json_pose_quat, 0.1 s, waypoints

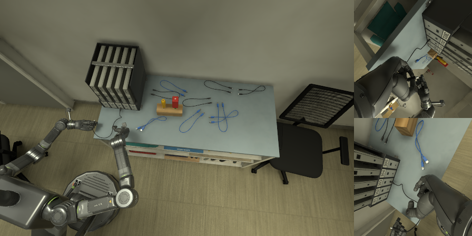R 588 -225 141, 34 84 -43, 38 -54 -75, 18, tips 17 24 107, 17 70 107, 6 43 75, -10 40 66, -22 39 59. L 567 -53 117, 18 -88 43, -34 36 87, 0, tips 15 -35 106, 19 -55 107, 7 -45 63, -10 -43 56, -22 -42 51. Base. Camera 336 -721 1354, 34 11 -93, 32 -95 1
{"right": {"position": [0.588, -0.225, 0.141], "rotation": [0.471, -0.842, -0.085, -0.249], "gripper": 0.018, "thumb": [0.017, 0.024, 0.107], "index": [0.017, 0.070, 0.107], "middle": [0.006, 0.043, 0.075], "ring": [-0.010, 0.040, 0.066], "little": [-0.022, 0.039, 0.059]}, "left": {"position": [0.567, -0.053, 0.117], "rotation": [0.824, 0.532, -0.018, 0.196], "gripper": 0.000, "thumb": [0.015, -0.035, 0.106], "index": [0.019, -0.055, 0.107], "middle": [0.007, -0.045, 0.063], "ring": [-0.010, -0.043, 0.056], "little": [-0.022, -0.042, 0.051]}, "base": [0.000, 0.000, 0.000]}

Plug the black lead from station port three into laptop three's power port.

{"right": {"position": [0.577, -0.239, 0.156], "rotation": [0.591, -0.769, -0.023, -0.242], "middle": [0.007, 0.043, 0.075], "ring": [-0.010, 0.040, 0.065], "little": [-0.021, 0.039, 0.059]}, "left": {"position": [0.589, -0.119, 0.137], "rotation": [0.804, 0.568, 0.025, 0.174], "thumb": [0.016, -0.041, 0.103], "index": [0.021, -0.046, 0.101]}}
